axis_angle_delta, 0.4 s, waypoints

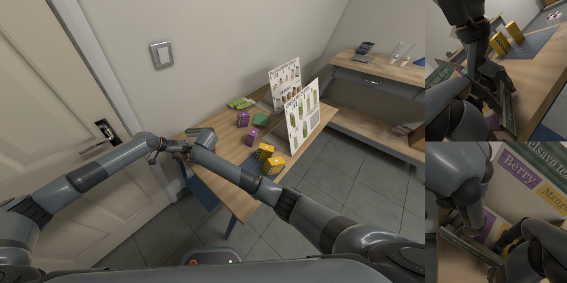R 542 16 23, -26 0 -97, 96 -5 -26, 0, tips 16 39 122, 25 66 124, 6 44 64, -13 42 57. L 547 115 50, 7 -19 -98, -30 93 -20, 24, tips 16 -18 124, 26 -74 125, 6 -44 75, -13 -41 67. Base. Camera 123 -3 639, 67 -3 -75, -4 -100 0

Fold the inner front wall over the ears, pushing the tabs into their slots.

right position: 0.4 0.0 -0.2; rotation: 0.04 0.97 0.23 0.6; thumb: 0.0 0.0 0.0; index: -0.1 -0.8 -0.2; middle: 0.0 0.0 0.0; ring: 0.0 -0.1 0.0
left position: -0.3 0.3 -1.5; rotation: 0.88 0.47 0.01 2.8; gripper: 2.7; thumb: 0.0 0.0 0.0; index: 0.0 -0.6 0.1; middle: 0.0 0.0 0.0; ring: 0.0 0.0 0.0
base: 0.0 0.0 0.0
